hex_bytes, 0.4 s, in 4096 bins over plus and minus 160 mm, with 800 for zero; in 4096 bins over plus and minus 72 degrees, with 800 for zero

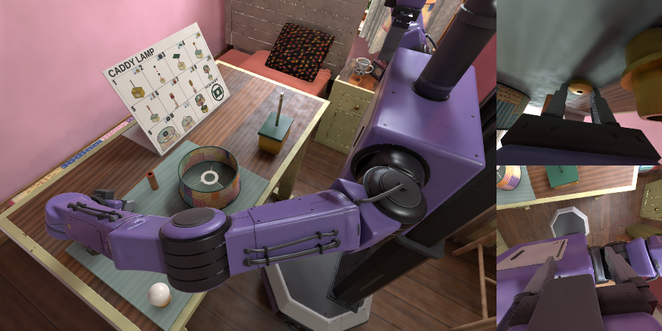R 343 270 600, 0 100 0, 46 0 89, 94. L -320 649 380, 6 80 60, -100 0 10, 43. Base. Camera 1436, 4 77 64, 100 -5 0

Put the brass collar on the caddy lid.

8008008008008008000006EE7E871A80E800811AB9800800800
